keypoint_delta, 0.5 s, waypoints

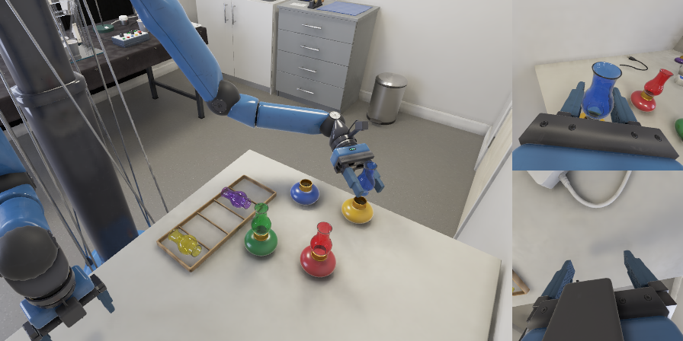R -324 601 274, 0 100 0, -65 0 -76, 94. L 278 542 583, 28 26 -93, -96 0 -29, 47. Base. Camera 654, 0 64 77, 100 0 0

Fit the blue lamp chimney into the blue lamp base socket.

R500500500 L422505545493499502477500489 B500500500
